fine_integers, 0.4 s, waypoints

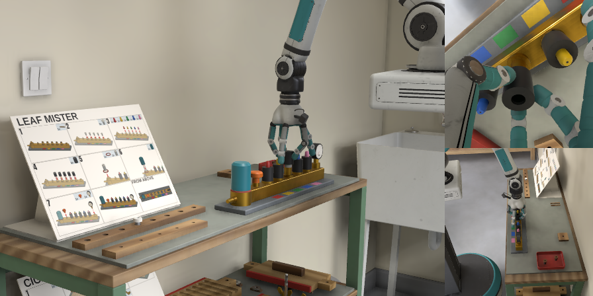R 466 -122 123, 0 0 -100, 98 -19 0, 25, tips 0 -19 145, 90 -29 145, 12 16 146, -13 17 146, -89 -29 145. Camera -163 1670 441, 42 -89 -16, -90 -43 1
46577,-12243,12340,-24219,-20005,18,2492,0,-1939,14491,8961,-2897,14524,1228,1642,14557,-1286,1722,14608,-8946,-2903,14516

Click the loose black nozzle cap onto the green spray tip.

46596,-12272,11264,-24227,-20014,2,1034,0,744,12609,8984,-2948,14511,-572,-258,12957,514,-578,12708,-8913,-2880,14533
